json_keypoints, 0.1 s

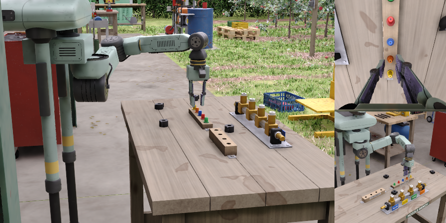R 619 249 67, 0 0 -100, -99 -16 0, 27. Base. Camera 473 -1619 518, 1 97 -26, 100 -1 -1
{"arm": {"points": [619.1, 248.8, 186.7, 642.2, 252.7, 66.7, 595.3, 245.3, 66.8]}, "base": [0.0, 0.0, 0.000]}

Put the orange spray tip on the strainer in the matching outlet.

{"arm": {"points": [619.1, 248.9, 168.7, 642.2, 252.7, 48.7, 595.3, 245.3, 48.8]}, "base": [-0.2, -0.1, 0.000]}
